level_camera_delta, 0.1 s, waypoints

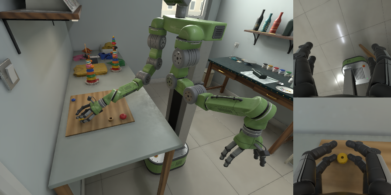R -394 607 656, -82 42 -39, -43 0 90, 18, tips 18 -18 145, 18 16 145, -18 20 146, -18 -20 146. L 434 540 345, 9 98 -17, -100 9 1, 126, tips 18 74 147, 18 -74 147, -18 -74 147, -18 74 147. Base. Camera 664, 2 56 83, 100 -4 0

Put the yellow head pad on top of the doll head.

R500495500501500499501t500499500i500500500m500495498r500505499 L500500500 B500500500
